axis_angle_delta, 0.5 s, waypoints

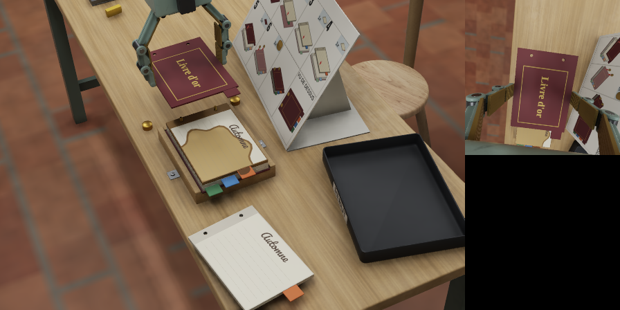R 828 -525 141, -1 2 -100, -100 0 1, 149. Camera 1245 753 1130, -27 -68 -68, -91 41 -5

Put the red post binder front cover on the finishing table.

position: -0.4 -11.0 -5.0; rotation: -0.93 -0.36 -0.10 1.0; gripper: 13.7
